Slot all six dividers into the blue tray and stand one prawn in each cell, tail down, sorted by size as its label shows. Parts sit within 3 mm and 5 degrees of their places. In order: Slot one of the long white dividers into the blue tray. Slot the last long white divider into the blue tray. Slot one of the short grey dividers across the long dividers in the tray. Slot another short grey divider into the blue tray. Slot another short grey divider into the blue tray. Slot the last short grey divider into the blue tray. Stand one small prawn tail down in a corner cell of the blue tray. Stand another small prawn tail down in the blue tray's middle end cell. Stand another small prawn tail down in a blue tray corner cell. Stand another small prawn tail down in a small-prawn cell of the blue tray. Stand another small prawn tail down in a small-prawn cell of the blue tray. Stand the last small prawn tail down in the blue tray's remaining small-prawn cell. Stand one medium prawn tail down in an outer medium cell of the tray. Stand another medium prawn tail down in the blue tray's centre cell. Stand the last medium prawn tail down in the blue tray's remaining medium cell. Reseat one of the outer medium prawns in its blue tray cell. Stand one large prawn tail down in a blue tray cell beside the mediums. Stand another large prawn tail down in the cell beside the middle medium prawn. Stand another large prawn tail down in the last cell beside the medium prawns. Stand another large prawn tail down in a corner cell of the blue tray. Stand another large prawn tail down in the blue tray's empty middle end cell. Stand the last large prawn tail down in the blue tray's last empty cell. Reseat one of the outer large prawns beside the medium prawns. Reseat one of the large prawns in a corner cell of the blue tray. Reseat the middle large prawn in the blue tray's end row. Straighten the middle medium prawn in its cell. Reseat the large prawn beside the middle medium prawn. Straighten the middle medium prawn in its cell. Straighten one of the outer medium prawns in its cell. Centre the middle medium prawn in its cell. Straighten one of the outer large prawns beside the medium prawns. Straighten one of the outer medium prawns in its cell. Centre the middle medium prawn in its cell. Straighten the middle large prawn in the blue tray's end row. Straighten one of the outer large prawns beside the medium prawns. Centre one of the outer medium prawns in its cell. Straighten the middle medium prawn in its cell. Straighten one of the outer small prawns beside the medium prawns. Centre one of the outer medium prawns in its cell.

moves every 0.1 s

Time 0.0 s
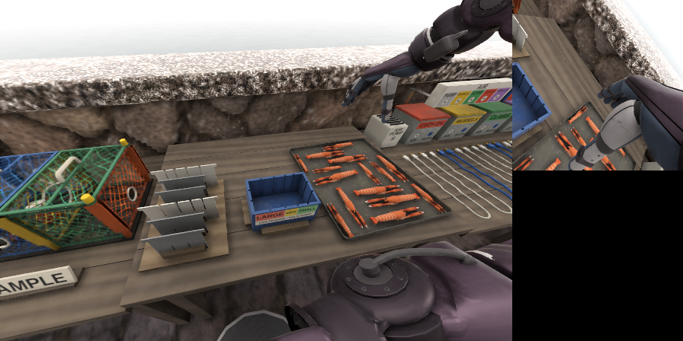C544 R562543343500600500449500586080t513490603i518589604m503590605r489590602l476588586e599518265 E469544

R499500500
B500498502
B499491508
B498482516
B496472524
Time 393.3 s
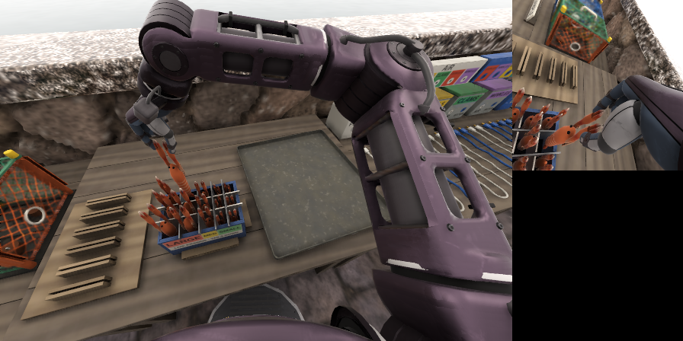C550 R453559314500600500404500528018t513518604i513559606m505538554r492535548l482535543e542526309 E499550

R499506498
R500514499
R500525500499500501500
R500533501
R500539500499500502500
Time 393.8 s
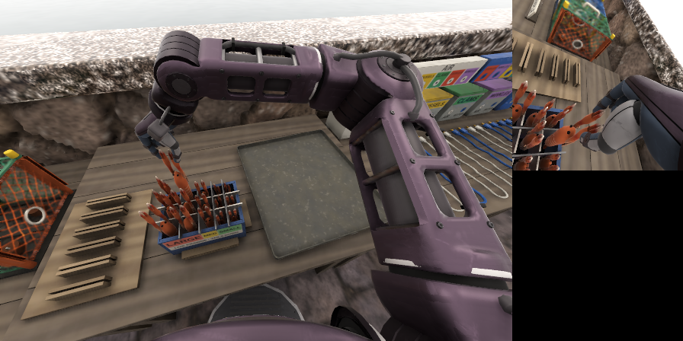C550 R453567314499600499404500527018t513518604i513559606m505538554r492535548l482535543e542531310 E499550

R500540500e505521505
R500538500499500501500e504519504
R500534500
R500524500
R500514499
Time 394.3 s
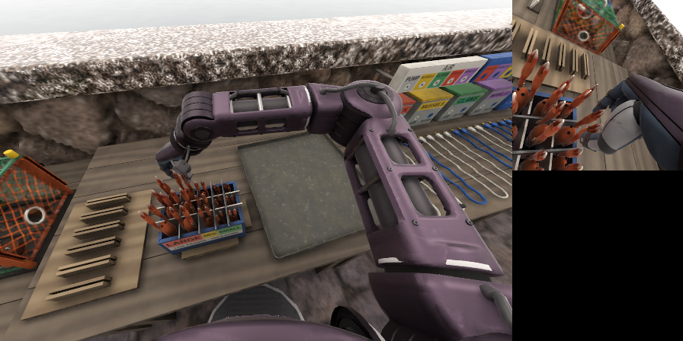C550 R453585315498600498404498527018t513518604i513559606m505538554r492535548l482535543e544540312 E499550

R500506498
Rt501508499r500501500
R499501499500500500500
hold
hold
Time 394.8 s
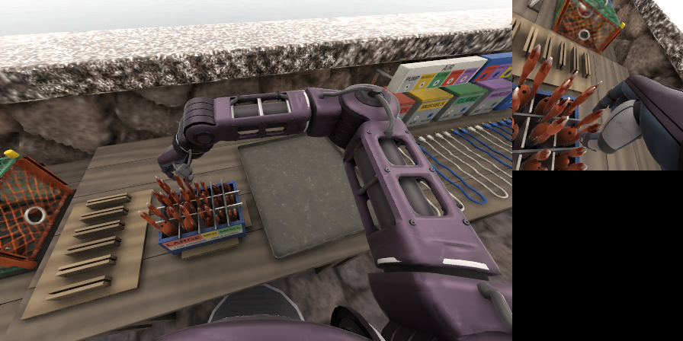C550 R453586315497600498404498528018t513518604i513559606m505538554r492536548l482535543e544541312 E499550

R499498499
R499496499
R499496499
hold
R499501499
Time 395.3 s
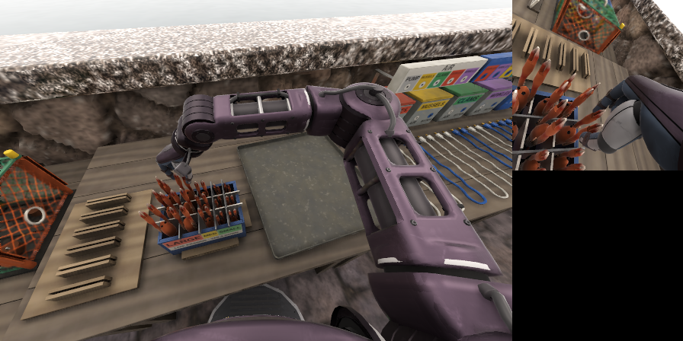C550 R453585314497600498404498527018t513518604i513559606m505538554r492536548l482535543e544541312 E499550

R499504499
R499505499
hold
hold
R500501501
R501502502t501505499i500494498
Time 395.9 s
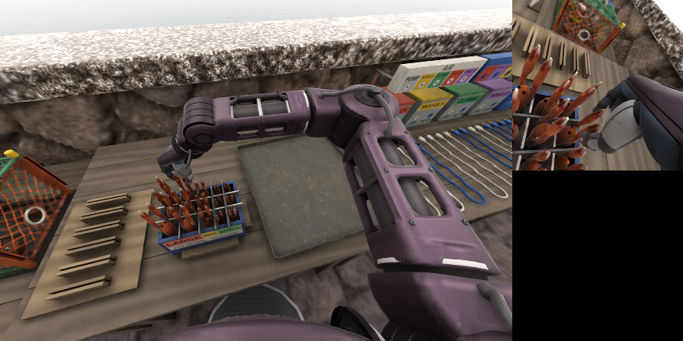C550 R453586315497600498404498527018t513518604i513559606m505538554r492536548l482535543e544541313 E499550

R501502502t500502500i500498500
R500501500t500499500i500501500
Rt500497500i501503500
Rt500495500i501505500
Rt500494500i500507500m500499504r500498502l500500502
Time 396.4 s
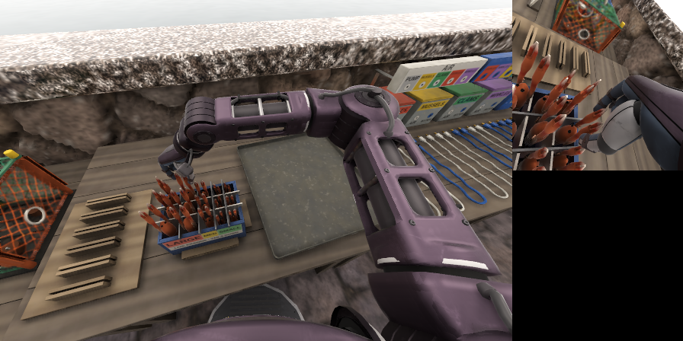C550 R453586315498600498404498527023t513515604i513563606m505538554r492536548l482535543e544542312 E499550

Rt500497500i500504500m500500505r500498503l500498504
Ri499502500m500500505r500498503l500499503
R499498500m500500504r500499503
R499492500m500499503l500500501
R499483499r500500502l500500501
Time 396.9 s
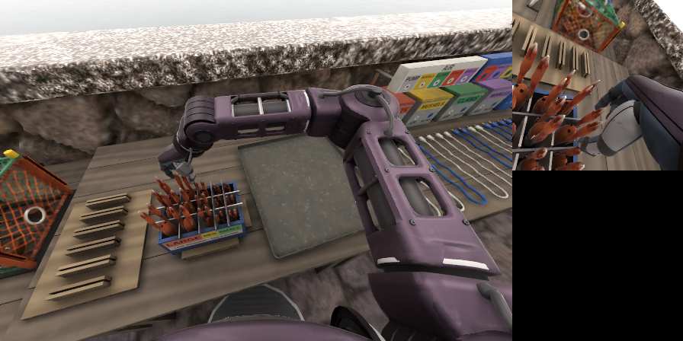C550 R453585315497600498404498527027t513512604i512567606m505537561r492533553l482534547e544541312 E499550

R500473500m500500501r500501503l501499503
R500468502
R501470504
R501477505
R501487504
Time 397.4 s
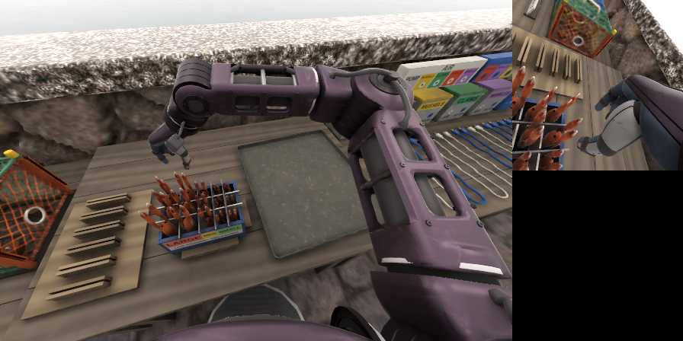C550 R454572317498600498404498528027t513512604i512567606m505537562r492534556l482533550e544535311 E499550

hold
hold
hold
R498506497501497499500
R497512494501494499500
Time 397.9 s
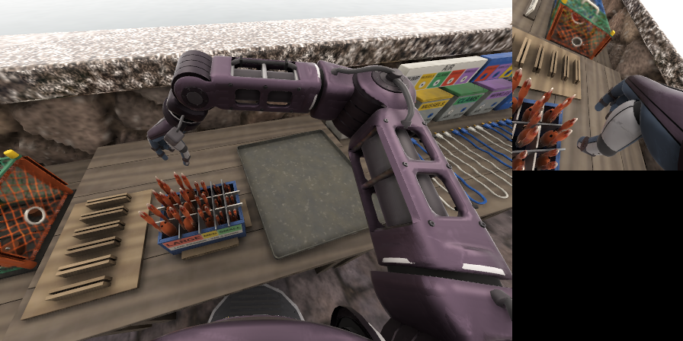C550 R454572317498600498404498526027t513512604i512567606m505537562r492534556l482533550e544535311 E499550

R496519492502493498500e497508502
R497522493502493498500e496509502
R498522495e498510502
R499521497e499511502
R499518499500499500500e500508501
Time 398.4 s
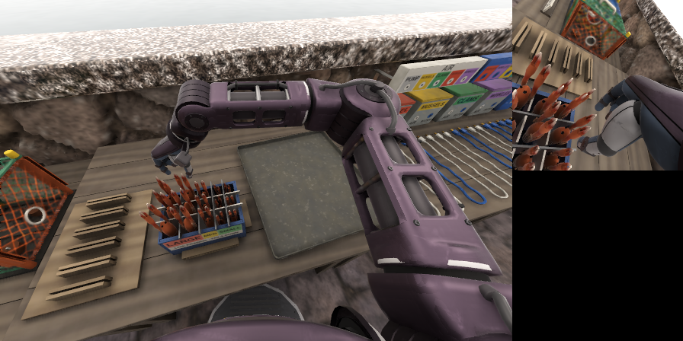C550 R453582315500600500402500518027t513512604i512567606m505537562r492534556l482533550e543540312 E499550

R500515499e500507501
R500508499
R500503499
R499501499
Rt499505500i500495500
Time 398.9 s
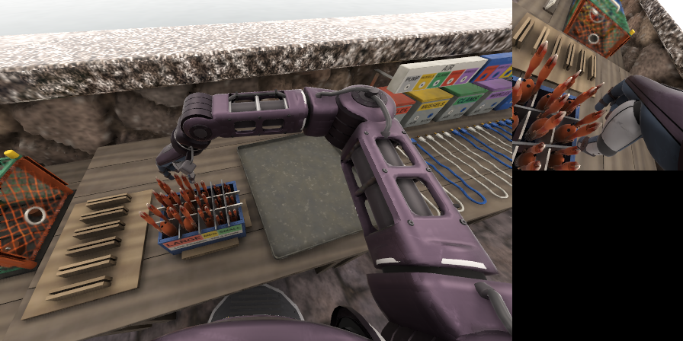C550 R453586315500600500401500517027t513512604i512567606m505537562r492534556l482533550e543542312 E499550

hold
Rt499505500i500494500
Rt500504500i500494500
Rt500504500i500493500
Rt500499500i500497499
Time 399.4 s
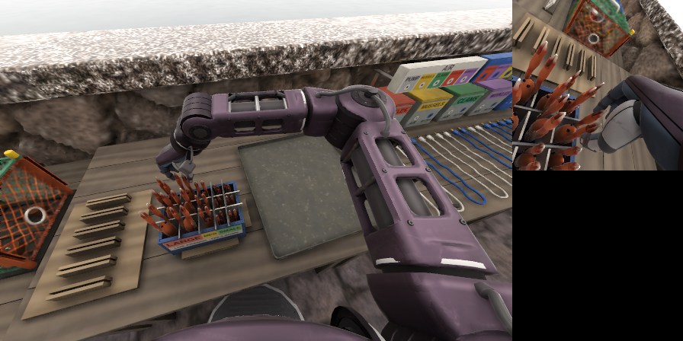C550 R453586315500600500401500517018t512517605i512560606m505537562r492534556l482533550e543542312 E499550

Rt501504499i501494498r500500499l500500499
Rt501508499i501492498m500500497r500500497l500500498
Ri501493499
Rt501509499r500500497l501500498
Rm500500497l501500498
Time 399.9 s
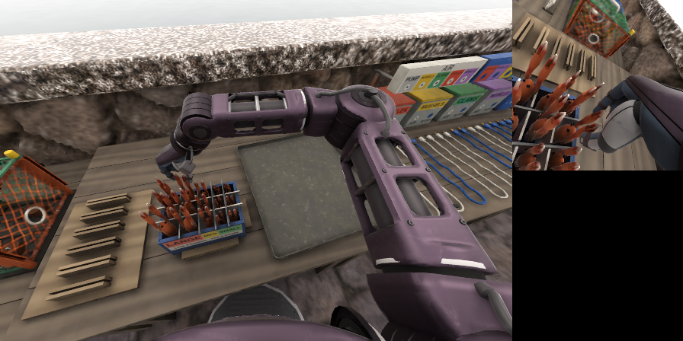C550 R453586315500600500401500517017t513518605i513559606m505537559r492534552l483533547e543542312 E499550

Rt500507498i501492498r500500498
Rm500500497r500500498l500500498
hold
R500497498
R500494497i501493499m500501498r500501498l500501499
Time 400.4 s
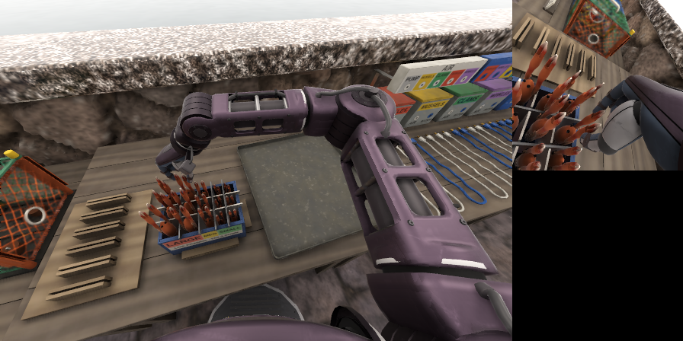C550 R453586315500600500401500517018t512517604i513558605m506537556r492534550l482533545e543542312 E499550

R500486496
R499477496
R499468497
R499463498t501508499r499501499l500501499
R499460498
